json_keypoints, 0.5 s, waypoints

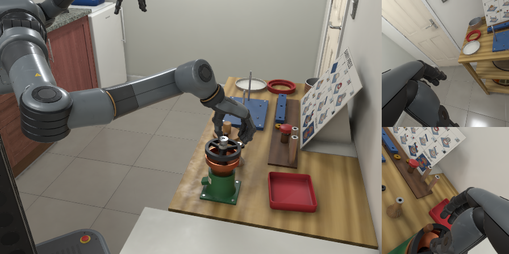R 523 -476 182, 2 1 -100, 95 -30 1, 41, tips 21 18 124, 26 75 125, 6 75 124, -15 75 121. L 525 303 375, 0 0 -100, -100 0 0, 96, tips 17 13 122, 29 -106 123, 6 -107 125, -18 -107 121. Camera 25 -1182 705, 40 77 -50, 88 -47 -1
{"right": {"points": [521.5, -476.7, 301.7, 494.5, -466.7, 181.3, 552.3, -485.0, 182.1], "thumb": [21.2, 18.0, 123.8], "index": [26.1, 75.1, 125.2], "middle": [5.6, 75.1, 124.4], "ring": [-15.1, 75.5, 121.2]}, "left": {"points": [525.1, 303.4, 494.7, 467.0, 303.2, 374.8, 583.0, 303.4, 374.7], "thumb": [16.8, 12.6, 122.0], "index": [29.1, -106.0, 123.5], "middle": [5.6, -106.9, 124.6], "ring": [-18.0, -107.0, 121.0]}}

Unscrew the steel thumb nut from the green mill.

{"right": {"points": [507.2, -498.1, 300.8, 479.3, -488.0, 180.4, 538.5, -506.7, 181.1], "thumb": [14.8, 17.1, 123.9], "index": [26.0, 75.1, 125.2], "middle": [5.6, 75.5, 124.4], "ring": [-15.4, 75.8, 121.2]}, "left": {"points": [525.8, 301.2, 495.0, 467.7, 301.2, 375.0, 583.7, 301.1, 375.0]}}
